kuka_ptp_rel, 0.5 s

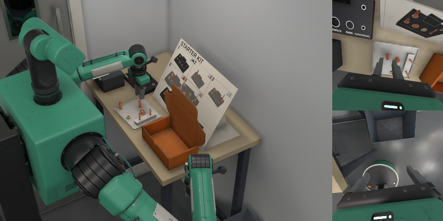R joints 31 41 -56 113 -132 95 -123, 460 -198 4, 0 0 -100, 0 -100 0, 110. L joints 30 44 -27 96 51 -104 24, 573 387 75, 0 0 -100, 0 -100 0, 26. Torso joints 746. Base. Camera -272 -1095 1436, 42 63 -65, 83 -56 0

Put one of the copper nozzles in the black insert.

L: PTP_REL {A1 -1.64, A2 -0.84, A3 -0.94, A4 -2.27, A5 -1.69, A6 3.37, A7 -1.06}
